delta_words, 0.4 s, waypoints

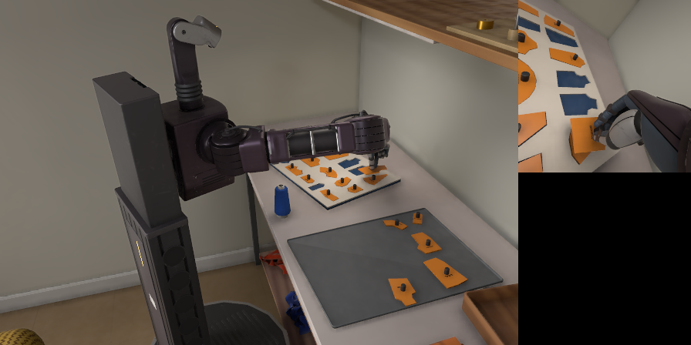R 317 717 1273, 1 100 0, 39 -1 92, 3, tips 13 30 105, 20 46 106, 5 46 105, -8 35 47, -18 35 43. Base. Camera 782, -4 49 87, 100 8 0

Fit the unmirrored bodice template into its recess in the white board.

R left 21 down 12 away 59 ccw 12 close 3t502511497i498493498m500495498r500500500l500500500
